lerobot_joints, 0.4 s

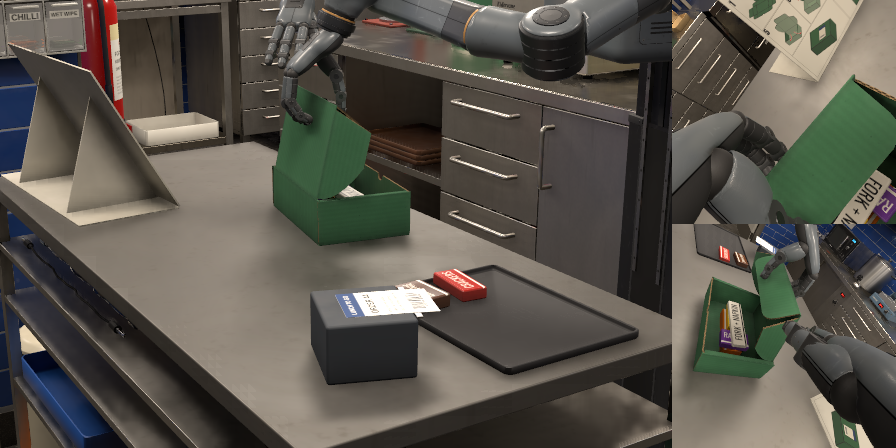R joints 27 69 -16 109 94 -72 -28, 559 -276 1067, 0 1 -100, 51 86 1, 28, tips 58 103 74, 33 142 97, 6 153 101, -22 144 97. L joints 61 32 -54 94 49 -87 53, 614 10 1038, -23 5 -97, -95 19 23, 49, tips 17 -10 124, 26 -78 125, 6 -73 125, -15 -69 121. Torso joints 727. Base. Camera 1141 1725 1404, -29 -91 -30, -95 31 -1
{"right_j1.pos": 26.9, "right_j2.pos": 69.1, "right_j3.pos": -15.7, "right_j4.pos": 108.8, "right_j5.pos": 93.8, "right_j6.pos": -72.2, "right_j7.pos": -27.5, "right_grip.pos": 29, "right_thumb_x.pos": 58.3, "right_thumb_y.pos": 103.3, "right_thumb_z.pos": 73.8, "right_index_x.pos": 33.3, "right_index_y.pos": 142.3, "right_index_z.pos": 96.7, "right_middle_x.pos": 5.6, "right_middle_y.pos": 152.7, "right_middle_z.pos": 101.1, "right_ring_x.pos": -21.9, "right_ring_y.pos": 144.2, "right_ring_z.pos": 97.4, "left_j1.pos": 60.8, "left_j2.pos": 31.9, "left_j3.pos": -53.8, "left_j4.pos": 94.3, "left_j5.pos": 49.1, "left_j6.pos": -87.4, "left_j7.pos": 52.9, "left_grip.pos": 51, "left_thumb_x.pos": 16.6, "left_thumb_y.pos": -10.4, "left_thumb_z.pos": 123.7, "left_index_x.pos": 26.4, "left_index_y.pos": -78.3, "left_index_z.pos": 125.1, "left_middle_x.pos": 5.6, "left_middle_y.pos": -72.9, "left_middle_z.pos": 124.8, "left_ring_x.pos": -14.5, "left_ring_y.pos": -68.9, "left_ring_z.pos": 120.8, "t1.pos": 726.9, "forward.pos": 0.0, "left.pos": 0.0, "turn_left.pos": 0.0}

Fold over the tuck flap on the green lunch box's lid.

{"right_j1.pos": 31.3, "right_j2.pos": 67.4, "right_j3.pos": -18.2, "right_j4.pos": 106.2, "right_j5.pos": 91.7, "right_j6.pos": -73.3, "right_j7.pos": -25.3, "right_grip.pos": 29, "right_thumb_x.pos": 58.1, "right_thumb_y.pos": 103.7, "right_thumb_z.pos": 74.0, "right_index_x.pos": 33.3, "right_index_y.pos": 142.3, "right_index_z.pos": 96.6, "right_middle_x.pos": 5.6, "right_middle_y.pos": 152.7, "right_middle_z.pos": 101.1, "right_ring_x.pos": -21.9, "right_ring_y.pos": 144.3, "right_ring_z.pos": 96.9, "left_j1.pos": 63.4, "left_j2.pos": 32.6, "left_j3.pos": -51.9, "left_j4.pos": 94.4, "left_j5.pos": 48.0, "left_j6.pos": -87.4, "left_j7.pos": 52.6, "left_grip.pos": 62, "left_thumb_x.pos": 16.8, "left_thumb_y.pos": -7.2, "left_thumb_z.pos": 123.8, "left_index_x.pos": 26.4, "left_index_y.pos": -83.3, "left_index_z.pos": 125.1, "left_middle_x.pos": 5.6, "left_middle_y.pos": -83.1, "left_middle_z.pos": 124.9, "left_ring_x.pos": -15.8, "left_ring_y.pos": -82.2, "left_ring_z.pos": 120.9, "t1.pos": 726.8, "forward.pos": 0.0, "left.pos": 0.0, "turn_left.pos": 0.0}
